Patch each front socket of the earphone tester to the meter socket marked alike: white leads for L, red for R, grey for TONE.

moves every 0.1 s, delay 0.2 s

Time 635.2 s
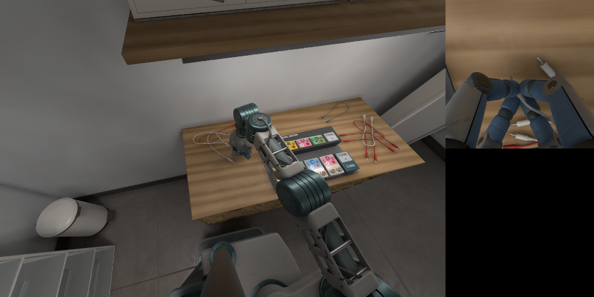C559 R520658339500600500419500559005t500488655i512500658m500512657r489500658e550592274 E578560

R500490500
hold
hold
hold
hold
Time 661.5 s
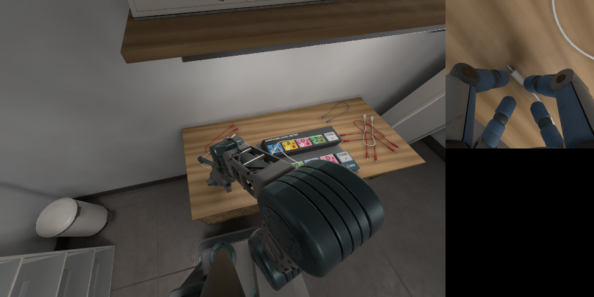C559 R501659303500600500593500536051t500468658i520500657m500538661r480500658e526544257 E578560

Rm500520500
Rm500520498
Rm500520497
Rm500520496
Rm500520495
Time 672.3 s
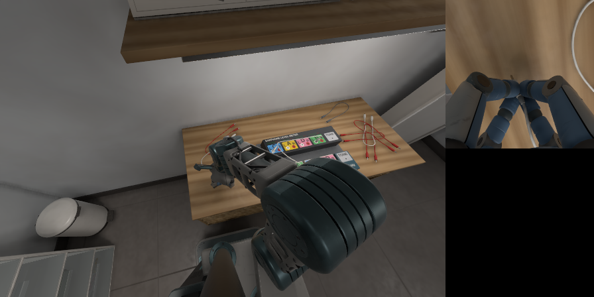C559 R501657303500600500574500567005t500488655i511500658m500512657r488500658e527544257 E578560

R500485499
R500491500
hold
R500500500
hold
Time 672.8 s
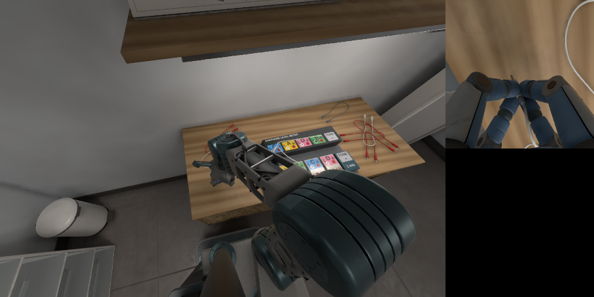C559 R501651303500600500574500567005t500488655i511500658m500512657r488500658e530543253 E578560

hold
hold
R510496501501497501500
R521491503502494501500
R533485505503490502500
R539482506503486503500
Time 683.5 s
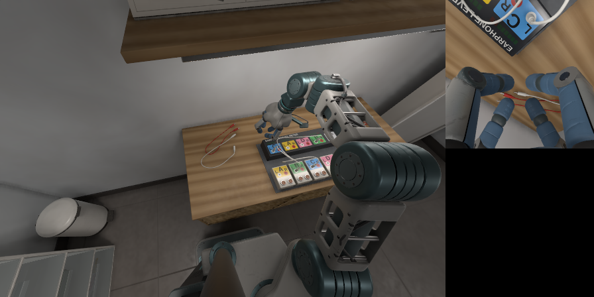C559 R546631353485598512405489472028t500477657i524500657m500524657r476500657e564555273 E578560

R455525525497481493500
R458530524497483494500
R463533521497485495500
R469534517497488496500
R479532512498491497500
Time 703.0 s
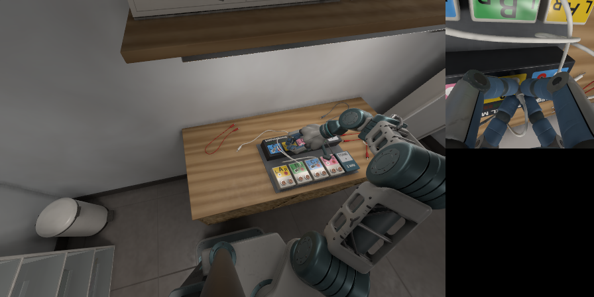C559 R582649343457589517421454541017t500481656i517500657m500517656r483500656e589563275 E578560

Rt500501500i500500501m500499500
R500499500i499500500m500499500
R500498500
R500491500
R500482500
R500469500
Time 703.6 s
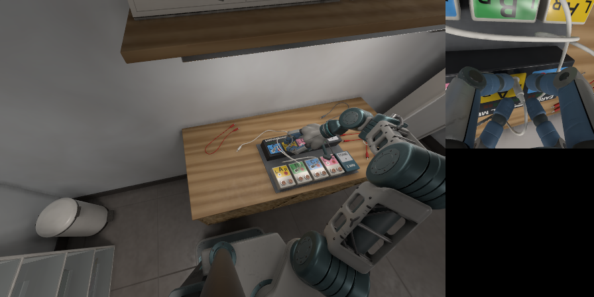C559 R582649343457589517421454541029t500476657i524500658m500524658r476500658e589563275 E578560

R498461500
R485465502496506500500
R468475504492514499500
R454486506487523498500
R449494507484529497500
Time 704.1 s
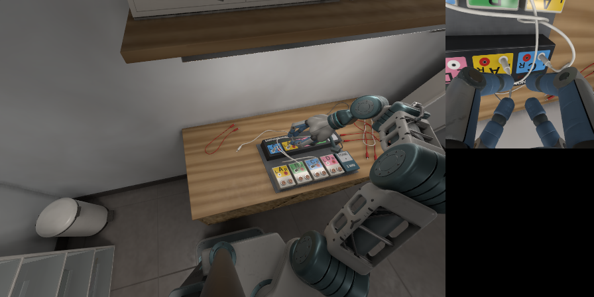C559 R580634344458589518423455544028t500476657i524500657m500524658r476500658e586560273 E578560

R451499507484533496500e452486502
R454500507485534495500e453488503
R457500505486535495500
R459502506487535495500
R460506506488536494500
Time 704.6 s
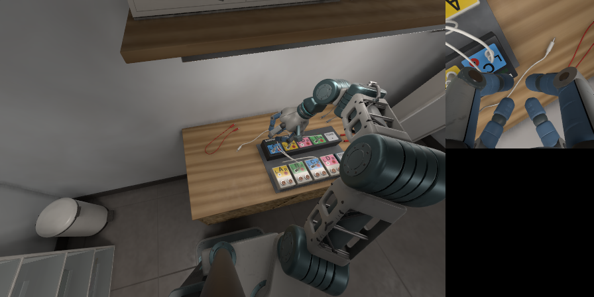C559 R556630347471595512456476586028t500476657i524500657m500524658r476500658e565553274 E578560

R459511506489536493500
R462519505491536492500
R465526505492536492500
R469534504494534492500
R473539504496531492500
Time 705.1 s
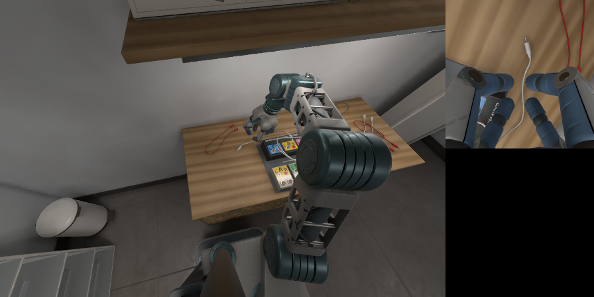C559 R535635350487599505517498598028t500476657i524500657m500524658r476500658e545553278 E578560

R481538503497524494500
R489533502499515496500
R497525501500507498500
R499519499
R500510500
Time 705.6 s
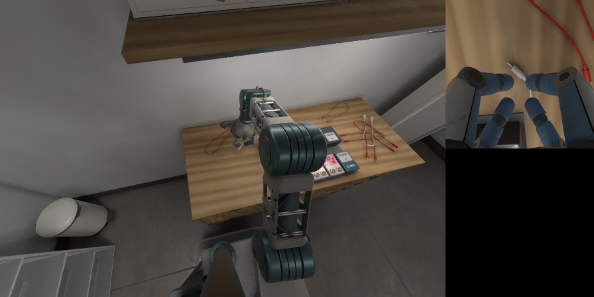C560 R524654352500600500562501579028t500476657i524500657m500524658r476500658e531559286 E578560

R500504500500500500500
hold
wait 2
Rt500491500i496500500m500508499r504500500
Rm500516503
Rm500519505
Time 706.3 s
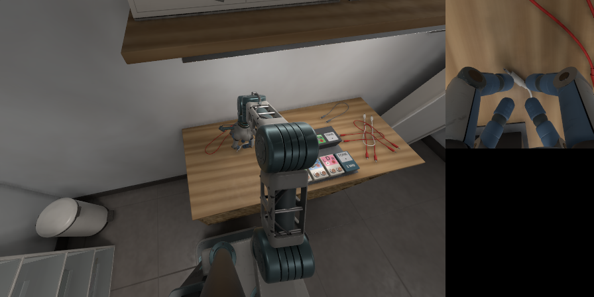C559 R523659352500600500563500577028t500476657i524500657m500524658r476500658e530561288 E578560

Rm500519504
Rm500520502
Rm500520501
Rm500520500
Rm500520499
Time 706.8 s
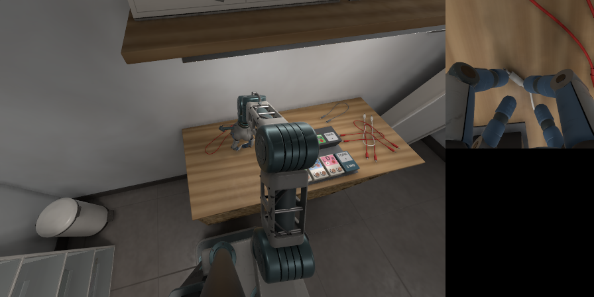C559 R523659352500600500563500578060t500467657i520500657m500547662r480500658e530561288 E578560

Rm500520498
Rm500520496
Rm500520495
Rm500519494
Rm500515495
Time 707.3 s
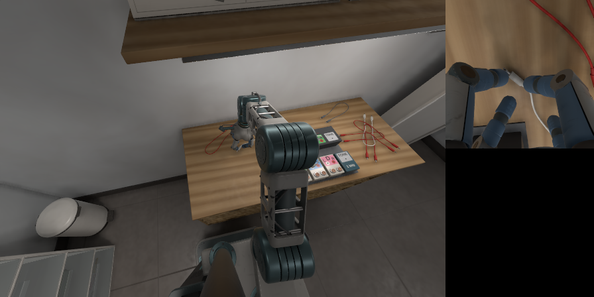C559 R523659352500600500563500578090t500467657i520500657m500576661r480500658e530561288 E578560

R500503499500499500500m500511496
R500508499500496500500m500508497
R500511499500495501500m500506498
R500511499m500506498
R500509500m500505498
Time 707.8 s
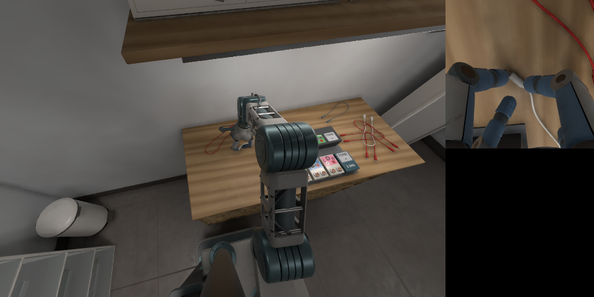C559 R523661352500600500561500579111t500467657i520500657m500598654r480500658e530562289 E578560

R500508500m500505498
R500507500
R500506499
R500505499
R500504500
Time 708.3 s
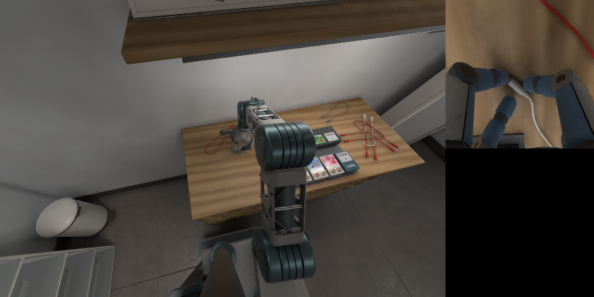C559 R523666352499600500559501581119t500467657i520500657m500605651r480500658e531563290 E578560

hold
hold
Ri492500500r508500500
hold
Rt500501501i492500500
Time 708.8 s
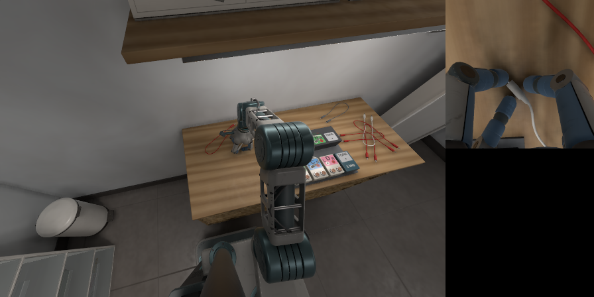C559 R523667352499600499559501581120t500467657i520500657m500606651r480500658e531564291 E578560

Ri492500499
R500502500i489500497
Ri488500496
Rt500500499i486500493
Ri483500491
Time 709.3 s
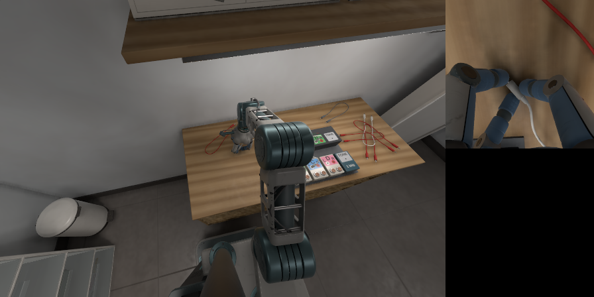C559 R523667352499600500559501581120t500468658i512500658m500606651r486500658e531564291 E578560

Rt500500498
Ri484500491
hold
hold
hold
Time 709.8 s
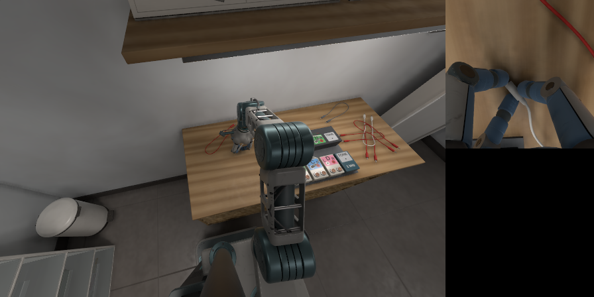C559 R523667352499600500559501581120t500468656i509500658m500606651r485500659e531564291 E578560

R501498499500496500500
R501493499500491500500
R501490500500484500500t500500501i499500498
R500489500500478500500i504500499
R500493500500476500500i506500500
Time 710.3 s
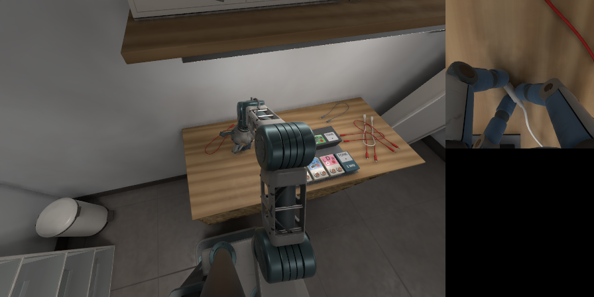C559 R523665352500600500552500586120t500468656i505500656m500606651r480500661e531563290 E578560

R500497500500477500500
R500499500500486500500i499500499
R500500500500495500500i494500499
hold
hold
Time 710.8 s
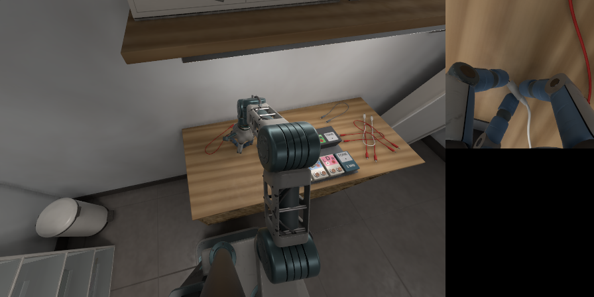C559 R523663352500600500520500598120t500468657i512500656m500606651r485500659e532562289 E578560

hold
Ri494500498m500488506r514500495
Ri492500497m500486507r515500494
Ri490500495m500481508r514500494
Ri485500492m500481507
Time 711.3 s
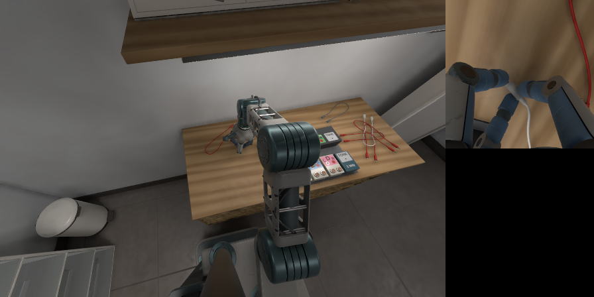C559 R523663352500600500520500598115t500468657i511500658m500602653r485500659e532562289 E578560

Ri483500490m500480506
Ri483500490m500480505
Ri483500490m500480503
Ri483500490m500480502
Rm500480501
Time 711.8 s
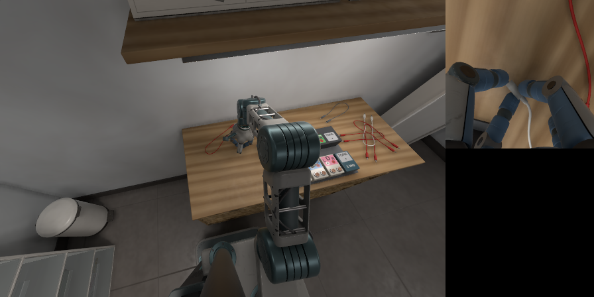C559 R523663352500600500520500598087t500468657i511500658m500574663r486500659e532562289 E578560

Ri483500490m500480500
hold
hold
Ri498500499m500504498
Rm500480496
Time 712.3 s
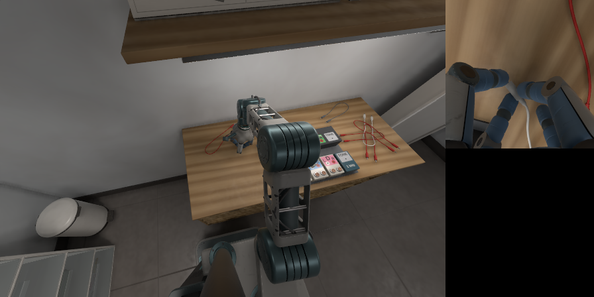C559 R523663352500600500520500598060t500468657i508500657m500547664r484500660e532562289 E578560

Ri496500498m500482497
Ri492500496m500485498
Ri486500493m500486498
Ri483500490m500487497
Rm500487497
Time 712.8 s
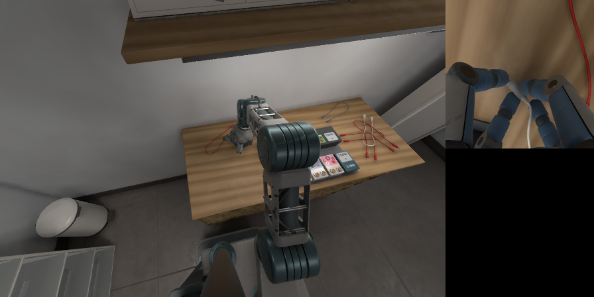C559 R523663352500600500520500598044t500468657i513500659m500531661r488500659e532562289 E578560

Ri483500490m500488497
hold
hold
Ri493500497m500488496
Ri490500495
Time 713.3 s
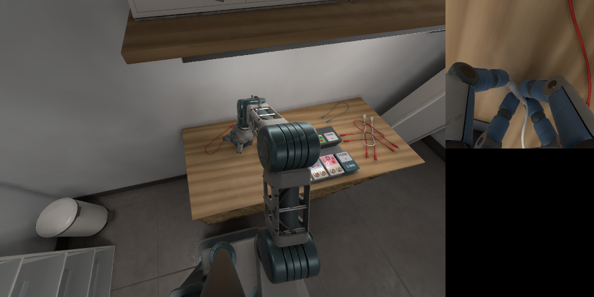C559 R523663352500600500520500598034t500468657i511500658m500521660r487500659e532562289 E578560

Ri486500493
Ri485500492
Ri484500491
Ri483500490
hold
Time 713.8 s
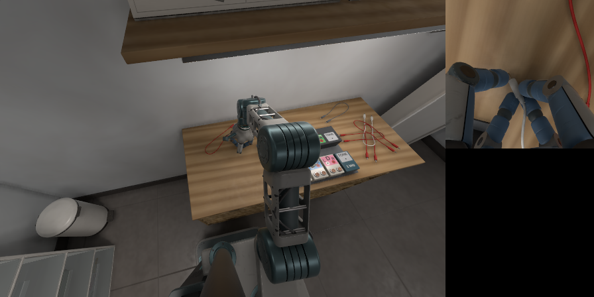C559 R523663352500600500520500598028t500468657i511500658m500514658r487500659e532562289 E578560

hold
hold
Rt500512502i494500497
Ri491500496
Rt500514501i487500494
Rt500510498i485500492
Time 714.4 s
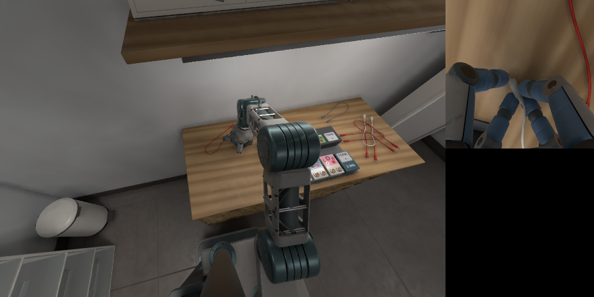C559 R523663352500600500520500598026t500470658i511500658m500514658r486500659e532562289 E578560

Rt500508498i484500491
Rt500511496i483500490
hold
hold
Rt500505498i494500497
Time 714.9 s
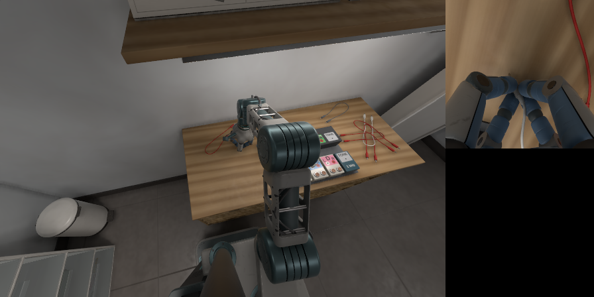C559 R523663352500600500520500598013t500482659i511500658m500514658r486500659e532562289 E578560

Rt500508496i492500495
Rt500511495i488500494
Rt500514493i485500492
Rt500516491i483500490
Rt500514493m500481490r521500488
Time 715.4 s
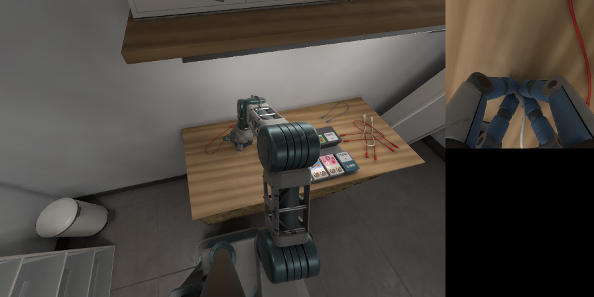C559 R523663352500600500520501598012t500483659i511500658m500514658r486500659e532562289 E578560

Rt500524485i468500476m500465475r537500473
Rt500531478i457500462m500455461r548500458
hold
hold
hold
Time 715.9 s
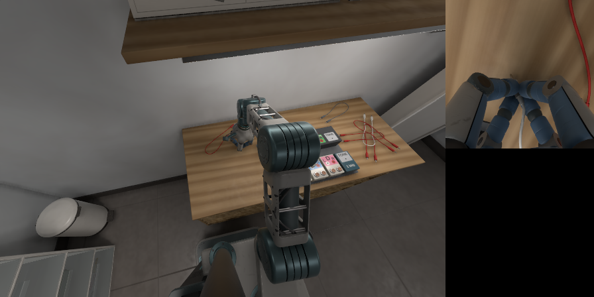C559 R523662352500600500520501598007t500486657i510500657m500512657r487500659e532562289 E578560

R501500500
R501497500
R501493500
R500488499
R499484499
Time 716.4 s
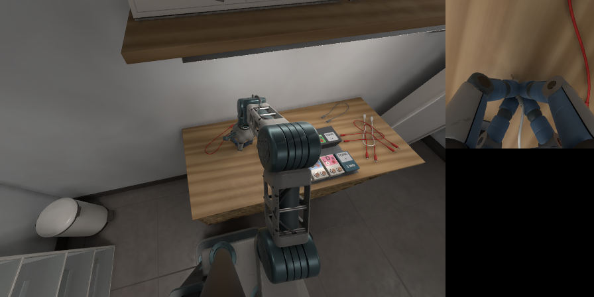C559 R523662352500600499520501598005t500488656i510500657m500512657r487500659e532562289 E578560

R500483500
R500484500
R500484500
R500487500
hold
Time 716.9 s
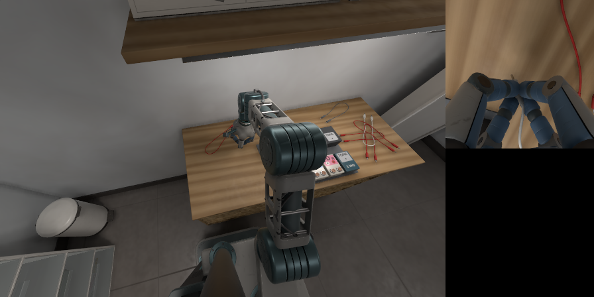C559 R523654352500600500520500598005t500488656i510500657m500512657r487500659e532559287 E578560

R500499500
hold
hold
hold
hold
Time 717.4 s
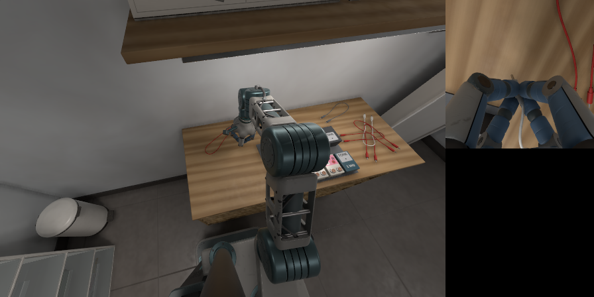C559 R523651352500600500520500598005t500488656i510500657m500512657r487500659e533559286 E578560

R506493494502500499500
R512486487503499499500e502484480
R519477480506499498500
R523473475508499497500
R527470471511499496500
R529470469512498496500
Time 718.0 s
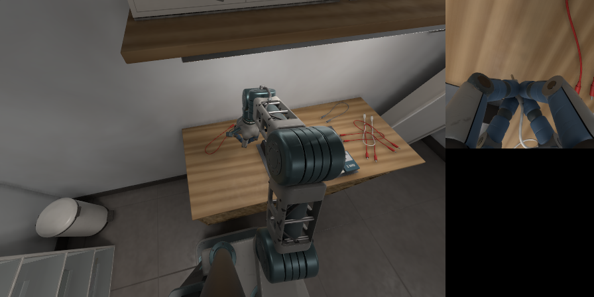C559 R528646347501600505519495598005t500488656i510500657m500512657r487500659e534553278 E578560

R529474468513498495500
R532480466513498494500
R534488464513498494500
R533494464512498495500
R524498475509499496500
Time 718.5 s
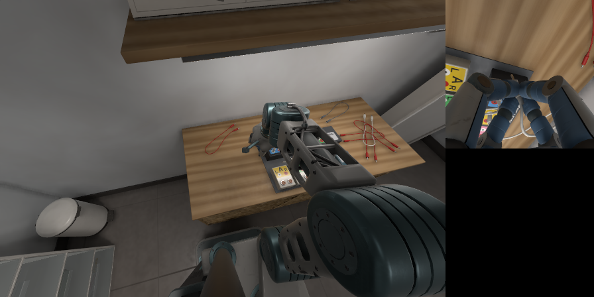C559 R543632332509596528515471595005t500488656i510500657m500512657r487500659e540542247 E578560

R512500486
R506501493501500499500
R506501494501500499500
R507500493502500499500
R506500493502500499500
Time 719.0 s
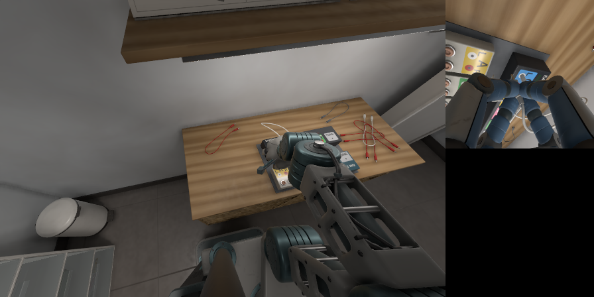C560 R554630321513590541511458590005t500488656i510500657m500512657r487500659e545543228 E578560

R506500494502500499500
R506501494502500499500
R507501495502500499500e513502492
R507501495e533500494
R508500493502500499500e547498495
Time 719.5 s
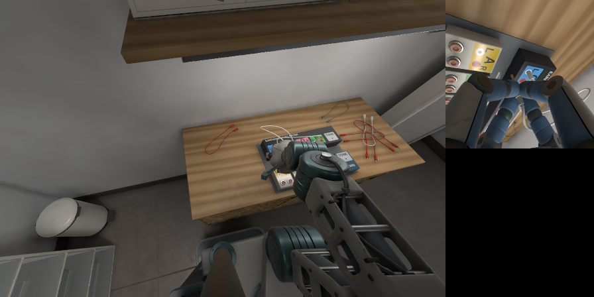C559 R557631318515588544510454588005t500488656i510500657m500512657r487500659e545544223 E578560

R508504490503499499500e547497495
R509509488504499499500e541496498
R510513487504499499500e534495500
R511514487504499499500e526495500
R508517489503499499500e514496503
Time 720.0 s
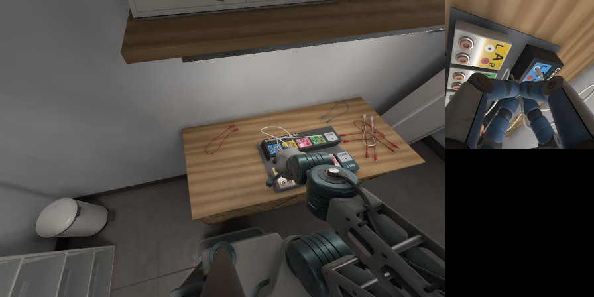C559 R562632314517586549508450586005t500488656i510500657m500512657r487500659e566543220 E578560

R504526493502499499500e501497513
R500530498e494499520
R500525499
R500515499
R499507499
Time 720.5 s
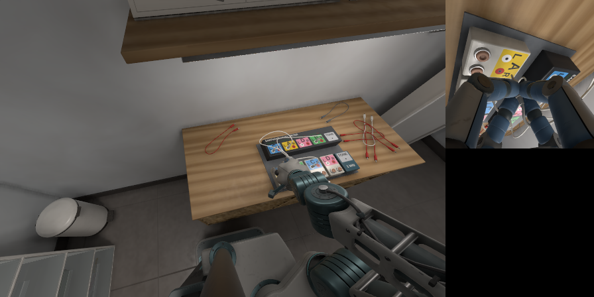C559 R565644309518583553506446584005t500488656i510500657m500512657r487500659e571542225 E578560

R499502500
hold
hold
R501501501
R501503501502500500500
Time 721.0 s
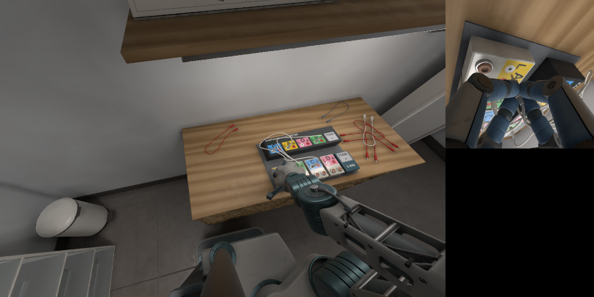C559 R565648309518583553506446584005t500488656i510500657m500512657r487500659e569542229 E578560

R501504501
R500504500
R500505500
R500505500
R500505500501500500500
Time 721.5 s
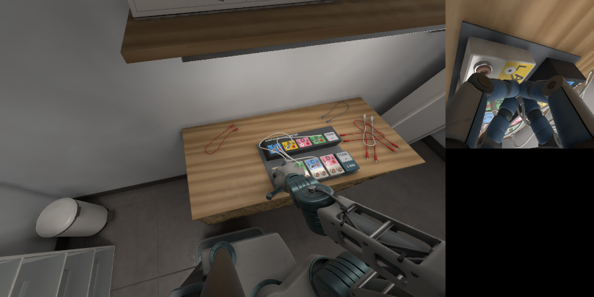C559 R565650310518582554506444583005t500488656i510500657m500512657r487500659e569542230 E578560

R500505500e500504503
R500506499e499504502
R500508500e498503504
R500510500
R500512500
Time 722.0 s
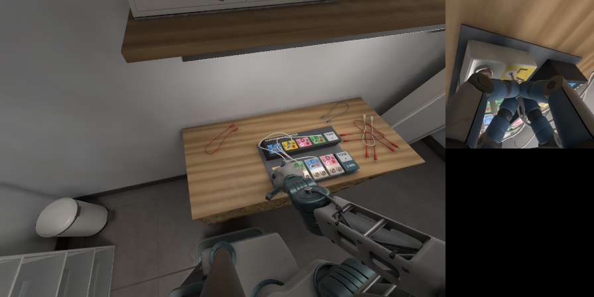C559 R565651310518581556507443582005t500488656i510500657m500512657r487500659e568543232 E578560

R501514500
R501516500e495507508
R501518500e495508508
R501501501499500500500e501498502
hold
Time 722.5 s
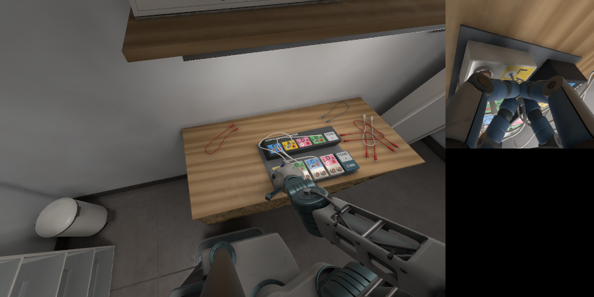C559 R566651310518581556507442581005t500488655i509500657m500513657r487500659e568543232 E578560

R500502504499500500500
hold
hold
R500502500
hold
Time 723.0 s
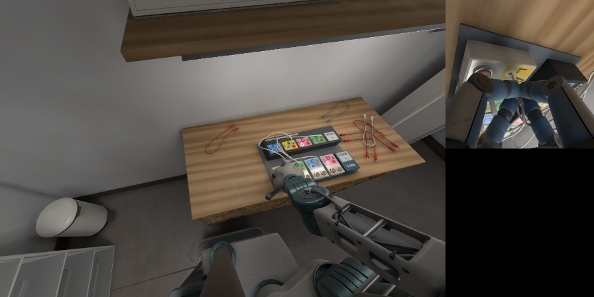C559 R565650310518581556506443582005t500489655i509500657m500512657r487500659e568543232 E578560

R500501499499500500500
R500498498
R500496498498500501500
R500495499495499502500
R500497499493500503500
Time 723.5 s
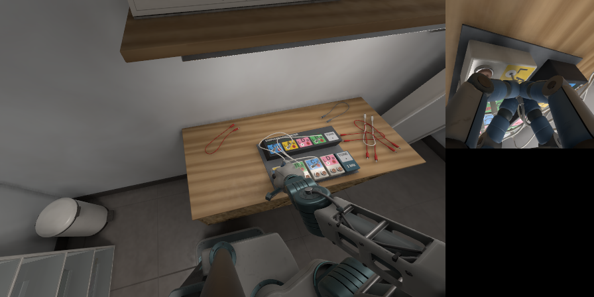C559 R565650309518582555506444582005t500488655i509500657m500512657r487500659e568543231 E578560

R501499500495500502500e504502498
hold
hold
hold
hold
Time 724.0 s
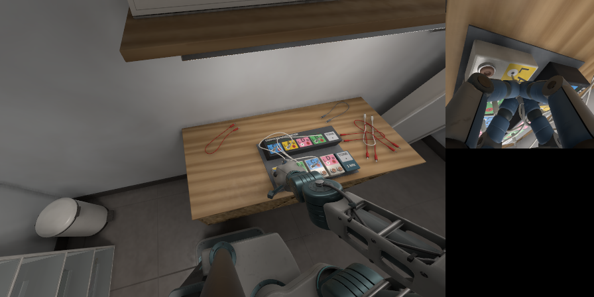C559 R565649309515586549508450586005t500488655i509500657m500512657r487500659e570543229 E578560

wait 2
R500502500501500500500
R500503501502500499500
R500505501
R500506501
R501506499
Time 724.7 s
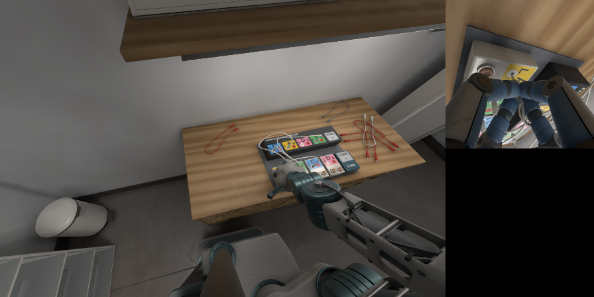C559 R565650309516585550507449586005t500488655i509500657m500512657r487500659e570543230 E578560

R501506500
R501507500
R500508500
R500508500
R501510500
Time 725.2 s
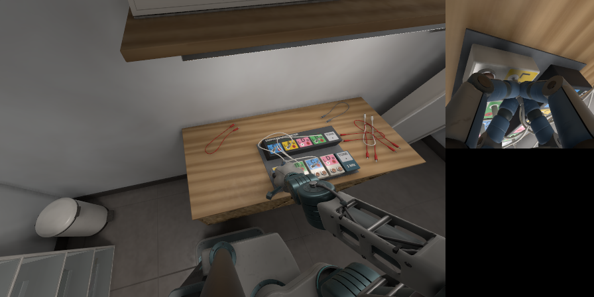C559 R565652310516585550507448585005t500489655i509500657m500512657r487500659e569543232 E578560

R501511500
R501510500
hold
hold
R501506500
